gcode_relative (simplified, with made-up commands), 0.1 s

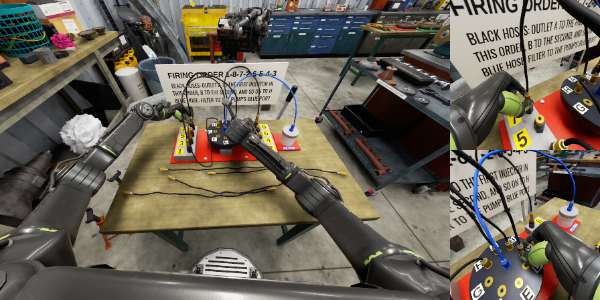R 621 -18 115, 52 39 -76, 59 -81 -1, 0, tips 15 37 124, 16 57 126, 7 45 63, -10 43 56, -22 42 51. L 679 209 105, 12 -57 -81, -98 8 -20, 0, tips 20 -37 123, 16 -59 125, 7 -45 62, -10 -43 56, -22 -42 51. Base. Head 3 49. Camera 99 6 570, 65 4 -76, 6 -100 0

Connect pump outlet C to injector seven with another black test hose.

T1 G91 G1 X-0.3 Y-0.5 Z-3.1
